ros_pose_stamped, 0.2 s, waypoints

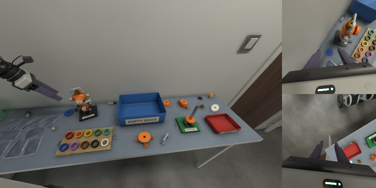R 421 -520 178, 0 0 -100, 38 93 0, 49. L 445 592 165, 35 -21 -91, -50 -87 1, 74. Base. Head 13 40. Camera 153 19 523, 75 17 -64, 23 -97 0
right_pose: {position: {x: 0.4210, y: -0.5200, z: 0.1782}, orientation: {x: -0.193, y: -0.981, z: 0.000, w: 0.000}}
right_gripper: {position: 0.0495}
left_pose: {position: {x: 0.4451, y: 0.5918, z: 0.1653}, orientation: {x: 0.945, y: -0.252, z: 0.199, w: 0.059}}
left_gripper: {position: 0.0737}
base: {forward: 0.0000, left: 0.0000, turn_left: 0.000}
head: {pan: 0.230, tilt: 0.699}

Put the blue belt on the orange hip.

right_pose: {position: {x: 0.4210, y: -0.5201, z: 0.1781}, orientation: {x: -0.193, y: -0.981, z: 0.000, w: 0.000}}
left_pose: {position: {x: 0.4453, y: 0.5948, z: 0.1013}, orientation: {x: 0.946, y: -0.248, z: 0.202, w: 0.053}}
